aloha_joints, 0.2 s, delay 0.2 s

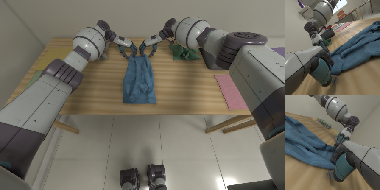R joints 101 26 -91 46 138 -61 -87, 898 -115 807, 2 22 -97, 7 97 22, 36, tips 21 30 153, 30 86 155, 6 87 155. L joints 90 11 -50 36 97 -78 -84, 900 16 807, -1 -22 -98, 6 97 -22, 35, tips 21 -31 153, 30 -86 155, 6 -86 154. Torso joints 444. Base. Head -6 60. Camera 198 -7 1383, 50 -5 -86, -11 -99 0
[1.564, 0.193, -0.871, 0.628, 1.695, -1.354, -1.470, 0.29, 0.021, -0.031, 0.153, 0.030, -0.086, 0.155, 0.006, -0.086, 0.154, 1.757, 0.458, -1.595, 0.797, 2.410, -1.063, -1.522, 0.30, 0.021, 0.030, 0.153, 0.030, 0.086, 0.155, 0.006, 0.087, 0.155, 0.444, 0.000, 0.000, 0.000, -0.106, 1.044]

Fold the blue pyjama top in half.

[1.565, 0.185, -0.869, 0.608, 1.697, -1.353, -1.484, 0.21, 0.021, -0.036, 0.153, 0.030, -0.079, 0.155, 0.006, -0.081, 0.155, 1.754, 0.453, -1.593, 0.786, 2.413, -1.066, -1.528, 0.23, 0.021, 0.034, 0.153, 0.030, 0.080, 0.155, 0.006, 0.081, 0.155, 0.443, 0.000, 0.000, 0.000, -0.106, 1.044]
